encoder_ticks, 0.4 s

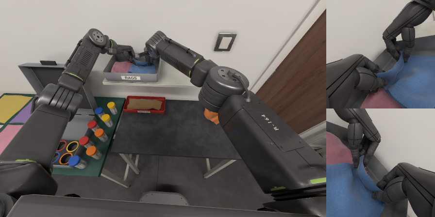R joints 88 -10 -83 35 58 -46 34, 722 120 361, 22 12 -97, 91 33 24, 2, tips 14 29 106, 17 43 106, 5 43 107, -11 38 102, -24 50 91. L joints 72 26 -39 47 81 -65 -25, 723 198 361, 7 -33 -94, -82 52 -25, 0, tips 16 -38 105, 23 -48 107, 3 -40 105, -11 -38 102, -23 -40 92. Torso joints 845. Base. Camera 132 6 710, 63 4 -78, 6 -100 0
3050,1940,1109,2451,2713,1520,2437,2,14,29,106,17,43,106,5,43,107,-11,38,102,-24,50,91,2867,2340,1607,2578,2968,1308,1761,0,16,-38,105,23,-48,107,3,-40,105,-11,-38,102,-23,-40,92,845,0,0,2048

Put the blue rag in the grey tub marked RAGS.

3050,1939,1110,2448,2714,1519,2434,0,16,56,94,16,29,100,4,34,101,-11,39,102,-23,50,91,2865,2343,1607,2586,2967,1306,1766,0,15,-60,95,17,-30,100,4,-36,102,-11,-38,102,-23,-41,92,845,0,0,2048
